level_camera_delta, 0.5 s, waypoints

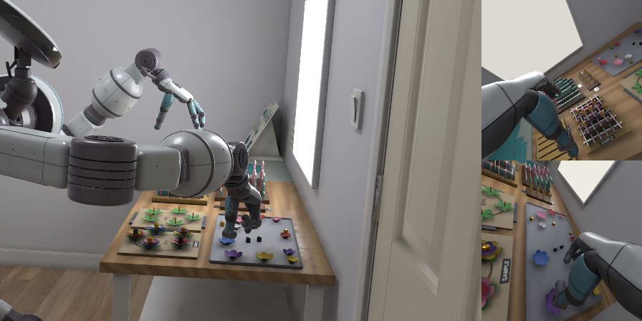R 33 489 1564, 0 100 0, 57 0 82, 29, tips 24 24 133, 25 92 135, 9 54 93. L -199 296 2175, 0 100 0, -100 0 2, 119, tips 21 14 152, 30 -130 154, 6 -130 154. Camera 538, 1 18 98, 100 -7 0

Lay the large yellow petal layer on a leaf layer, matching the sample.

R561513450500490500499t500500500i500500500m500500500 L500500500500500500500
